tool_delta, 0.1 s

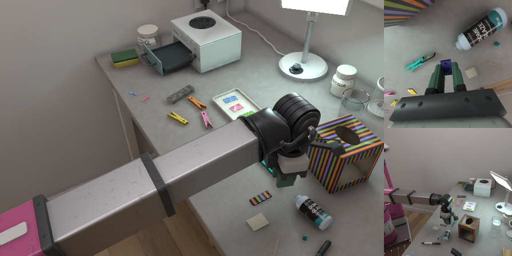R 173 623 482, 0 100 -1, 14 -1 -99, 19. Camera 690, -4 69 72, 100 6 0

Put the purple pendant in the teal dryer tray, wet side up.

R499496499500500499494
